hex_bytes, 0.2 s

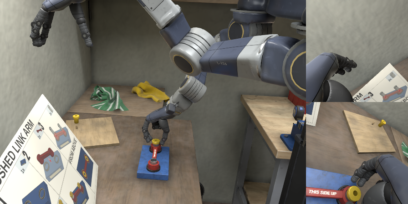R 28 487 854, 0 100 -1, -89 0 46, 35, tips 15 21 124, 24 72 126, 6 72 125, -10 40 60, -22 41 54. L -212 122 681, 0 100 0, 100 0 -3, 96, tips 15 12 123, 21 -106 124, 4 -106 125, -13 -107 122, -28 -104 102. Base. Camera 1415, 1 37 93, 100 -4 0

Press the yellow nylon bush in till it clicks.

800800800800800800A378008008008008008008008008008017F17F880B7EE833800800800800800800000800800800800800800800800800800800800800800800800800800
